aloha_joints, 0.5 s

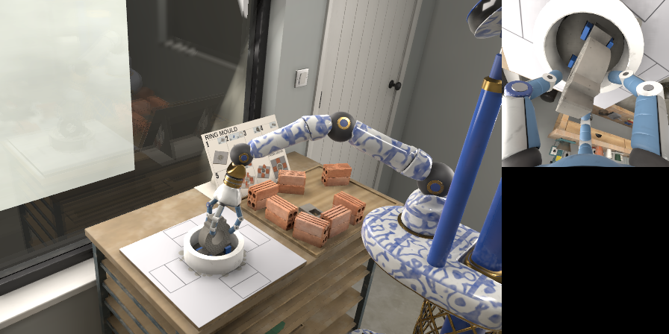R joints -24 65 42 59 -29 52 -122, 508 500 137, 1 34 -94, -100 3 1, 77, tips 0 -47 147, 40 24 146, -40 23 146. Torso joints 588. Base. Camera -385 1295 984, 62 -64 -46, -69 -72 7
[-0.423, 1.133, 0.725, 1.032, -0.504, 0.899, -2.128, 0.54, 0.000, -0.047, 0.147, 0.040, 0.024, 0.146, -0.040, 0.023, 0.146, 0.588, 0.000, 0.000, 0.000]

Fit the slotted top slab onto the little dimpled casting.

[-0.418, 1.076, 0.744, 1.014, -0.483, 0.970, -2.129, 0.64, 0.000, -0.054, 0.147, 0.047, 0.027, 0.147, -0.047, 0.026, 0.147, 0.588, 0.000, 0.000, 0.000]
